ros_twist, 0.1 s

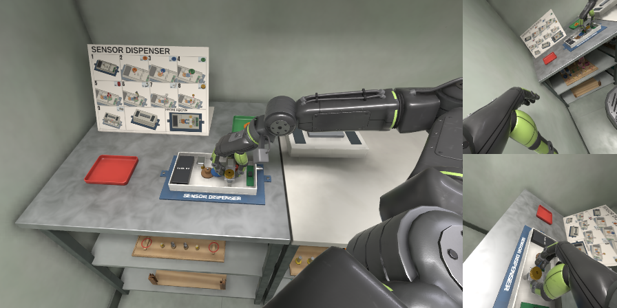R 411 -278 879, 1 1 -100, 80 60 1, 30, tips 15 25 124, 23 70 125, 6 69 126, -10 40 64, -21 39 58. L 267 414 1075, 0 0 -100, -85 53 0, 96, tips 15 12 123, 21 -106 124, 4 -106 125, -13 -107 122, -28 -104 102. Base. Head -36 45. Camera 85 -48 1346, 57 -41 -71, -59 -81 0

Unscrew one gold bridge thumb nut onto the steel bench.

right_twist: {linear: {x: -0.003, y: 0.003, z: -0.004}, angular: {x: -0.01, y: 0.00, z: -1.28}}
right_gripper: {position: 0.030}
right_thumb: {thumb_x: 0.000, thumb_y: 0.000, thumb_z: 0.000}
right_index: {index_x: 0.000, index_y: 0.000, index_z: 0.000}
right_middle: {middle_x: 0.000, middle_y: 0.000, middle_z: 0.000}
right_ring: {ring_x: 0.000, ring_y: 0.000, ring_z: 0.000}
right_little: {little_x: 0.000, little_y: 0.000, little_z: 0.000}
left_twist: {linear: {x: 0.000, y: 0.000, z: 0.000}, angular: {x: 0.00, y: 0.00, z: 0.00}}
left_gripper: {position: 0.096}
left_thumb: {thumb_x: 0.000, thumb_y: 0.000, thumb_z: 0.000}
left_index: {index_x: 0.000, index_y: 0.000, index_z: 0.000}
left_middle: {middle_x: 0.000, middle_y: 0.000, middle_z: 0.000}
left_ring: {ring_x: 0.000, ring_y: 0.000, ring_z: 0.000}
left_little: {little_x: 0.000, little_y: 0.000, little_z: 0.000}
cmd_vel: {linear: {x: 0.000, y: 0.000}, angular: {z: 0.00}}
head: {pan: 0.00, tilt: 0.00}
